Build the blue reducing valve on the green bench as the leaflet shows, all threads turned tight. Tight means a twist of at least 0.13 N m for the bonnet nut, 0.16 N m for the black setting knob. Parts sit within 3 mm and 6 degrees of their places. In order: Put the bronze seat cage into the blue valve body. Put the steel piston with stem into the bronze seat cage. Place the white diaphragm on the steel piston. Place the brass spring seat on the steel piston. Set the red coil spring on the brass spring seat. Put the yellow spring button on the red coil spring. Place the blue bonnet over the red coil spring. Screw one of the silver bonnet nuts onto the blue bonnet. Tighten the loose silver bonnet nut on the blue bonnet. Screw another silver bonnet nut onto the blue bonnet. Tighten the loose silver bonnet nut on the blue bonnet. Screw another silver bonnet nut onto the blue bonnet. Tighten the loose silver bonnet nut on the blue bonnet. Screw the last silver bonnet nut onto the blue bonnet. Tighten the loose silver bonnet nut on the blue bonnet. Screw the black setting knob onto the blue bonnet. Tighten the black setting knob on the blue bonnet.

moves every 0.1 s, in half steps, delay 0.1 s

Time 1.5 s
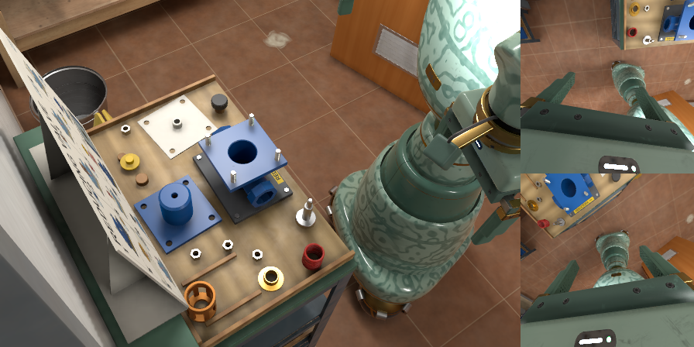C557 R538632423500600499475501597110e543590494 L567632330499600500475500597110e635600312

hold
R500504500 L500504500
R500516500e500508500 L500516500e498514500
R500530500e500518502 L500530500e498526500
R498542500e496530502 L498542500e500534500
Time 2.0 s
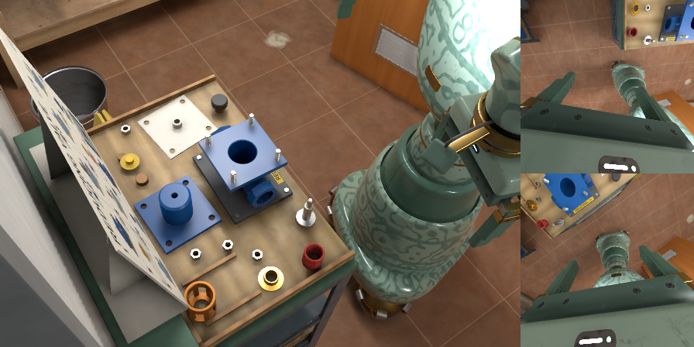C557 R538637423500600499475501597110e542592494 L567638330499600500475500597110e635603311

R498552500e492538502 L498550502e500536498
R500546500e490538502 L500546502e500534500
R502542502500500498500e490538502 L500542500e500532500
R502536502e492534500 L500536500500500498500e500528502
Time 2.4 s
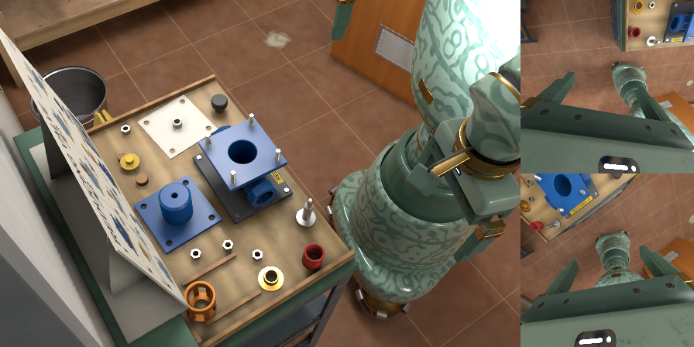C557 R538647423500600500475501597110e540600495 L567647330499600500475500597110e635611311

R500538500e492536500 L500540502e500530502
R500540500e490540500 L496546500e496538500
R500544500e488542500 L492554498502500498500e488544496
R500538500e490536502 L490550498502500496500e482542496
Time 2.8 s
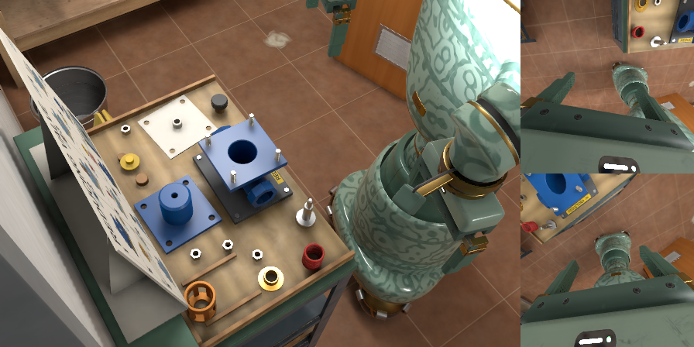C557 R537658422501600500475501597110e538609495 L565659329501600501475500597110e634619311

R502536502e490536502 L490550498500500494500e480542496
R504532502e490534502 L490546498500500496500e482540498
R504522500500500502500e494528500 L492532500502500498500e486536498
R504506500 L496514500
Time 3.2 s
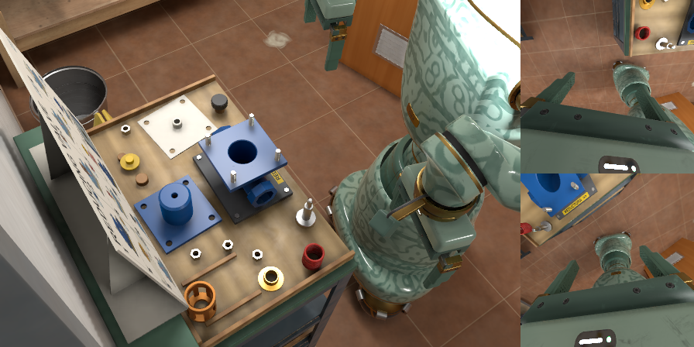C557 R538663423500600499475501597110e536616495 L563667329504600501475500597110e630628310

hold
hold
hold
hold
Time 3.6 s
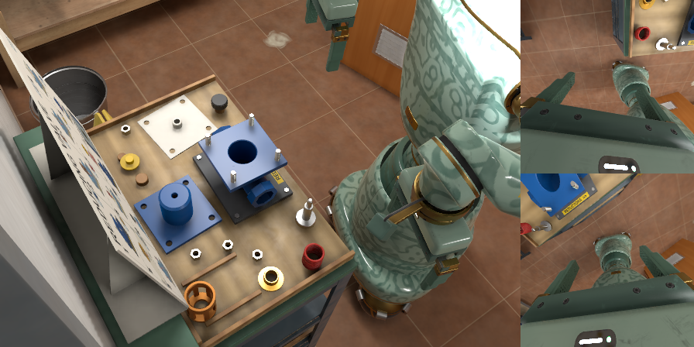C557 R538663423500600500475500597110e536616495 L563668329504600502475499597110e630628310

hold
L502498500 B502499502
B505498506
B508496511
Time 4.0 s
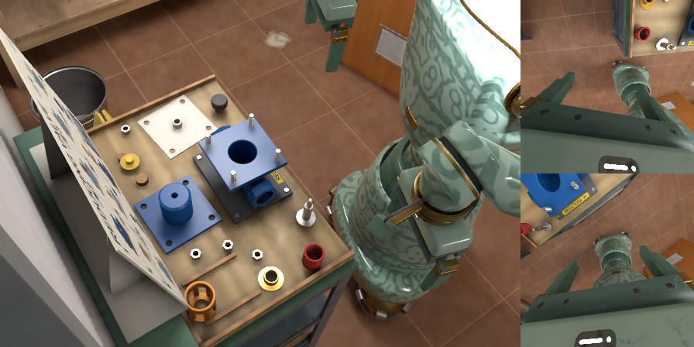C557 R537663422500600500474500597110e535616494 L563667329504600502474499597110e630628310

B512494515
B515493518
R500500502 L500500502 B518492522
B521491525
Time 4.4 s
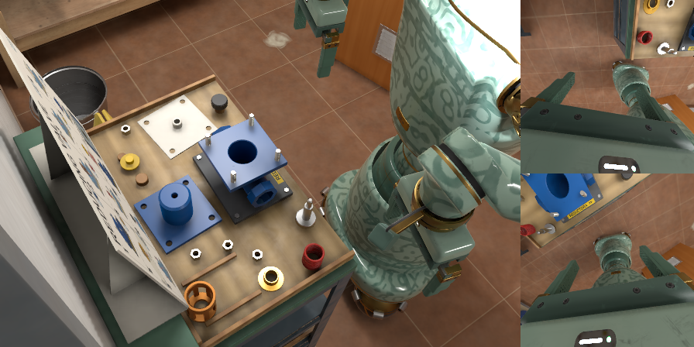C557 R532663418500600500469500595110e525616490 L563667326504600502469499595110e630628311

B523490527
B524489530
B524489531
B526489532
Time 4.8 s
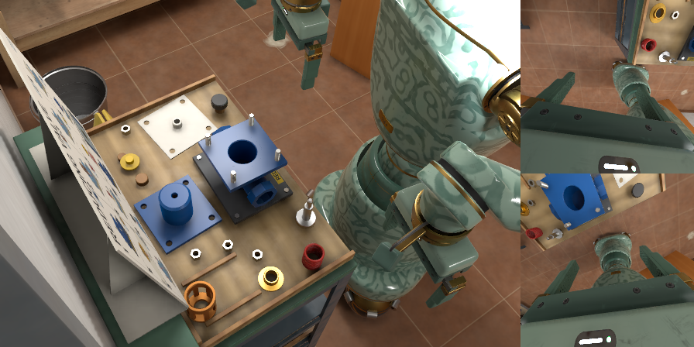C557 R522663409500600500459500591110e510616481 L563668321504600502459499591110e631628313

B526489531
B524489530
B523490528
B522490527
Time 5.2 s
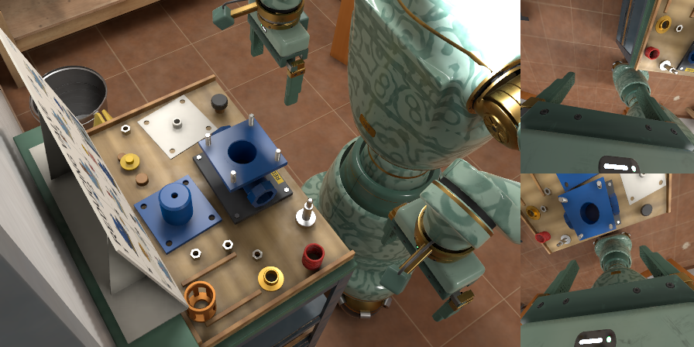C557 R515663402500600500452500588110e496616471 L563668317503600502452499588110e632628315

B520491524
B517492521
B514494517
B511495514
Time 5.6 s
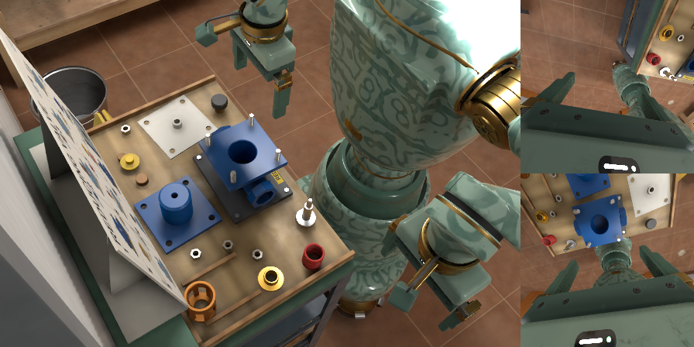C557 R510663395500600500446500584110e486616463 L563668313503600503447499584110e632628316

B507496510
B504498505
hold
hold
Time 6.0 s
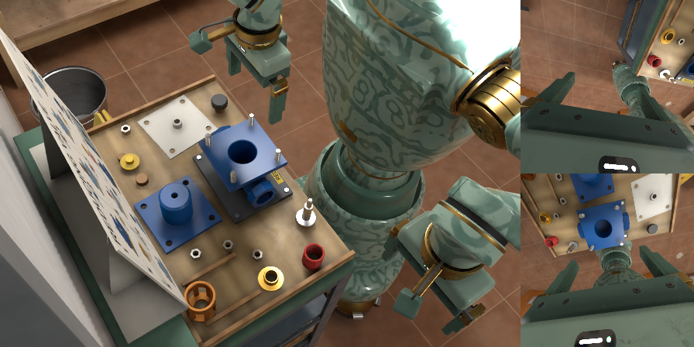C557 R509663393500600500445500583110e483616461 L563668312503600503445499583110e632628316

hold
hold
R477514521500502500460 L472510503500500502460e476502491
R451528541500506500460 L442522507498500502460e450506483
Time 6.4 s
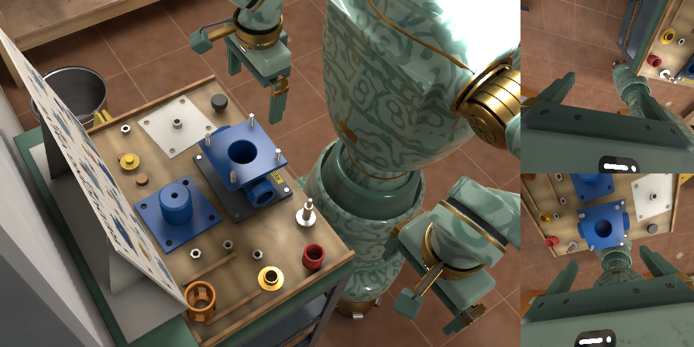C557 R507664395500600500445500584110e482617463 L561669313503600503445499584094e630628316

R433536554500508500460 L422528510496500502460e434510480
R427540560500508500500 L412532512498500504460e424510482
R427542562500510500500 L408536512498500506460
R427542562502510500460 L408536510498500506470
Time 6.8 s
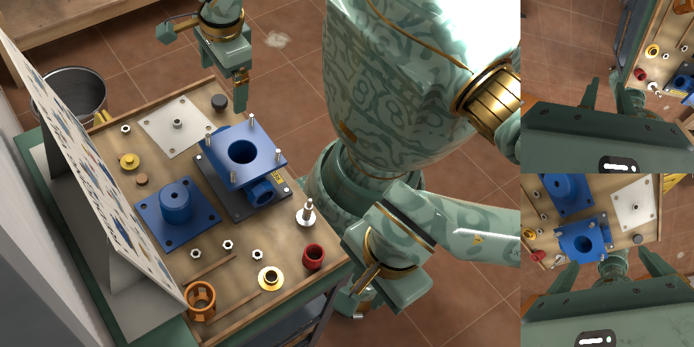C557 R491673407500600499451501587075e475623478 L542676315501600501445500584020e614630312

R424544564502508500462 L408534510498500506500
R425544562502510500500 L406534510496500506500
R427542562500510500500 L406534512
R429540560500508502500 L408536512498500506500
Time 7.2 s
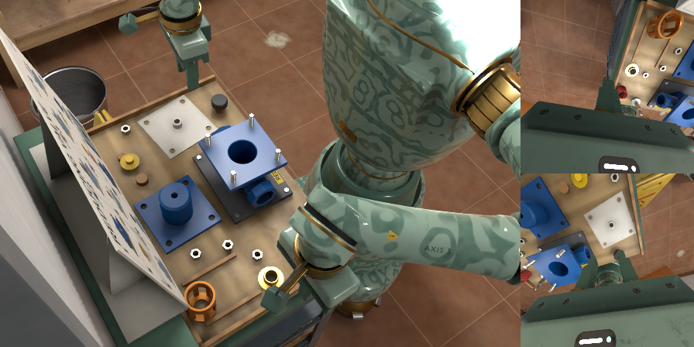C557 R475683421501600499458501591037e471630494 L522684317499600499445500584000e595630314

R441534551502508502500 L408534510496498506500
R457524537 L408534508496500506500
R476512519 L408534510498500506500
R494502506500502500500 L412534510498500506500
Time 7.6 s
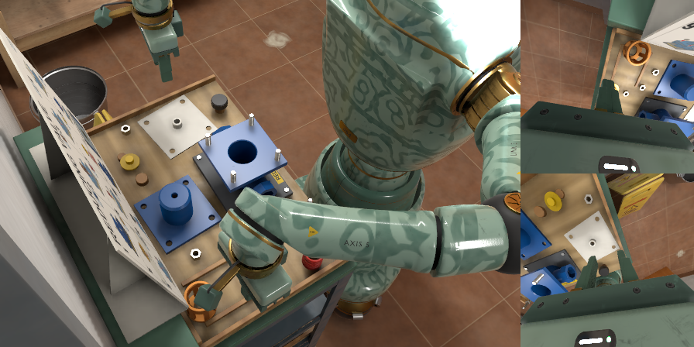C557 R464689429500600500461500592037e471634501 L499692320495600498445499583000e577634318

L426528508496500506500
R502498500 L446520505
L470508503
hold
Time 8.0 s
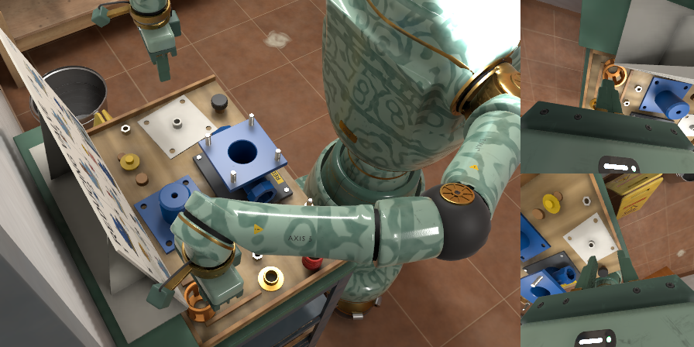C557 R464689429501600500462500592037e471634501 L489696322494600497445499584000e565638324

L500498500
hold
hold
hold
hold
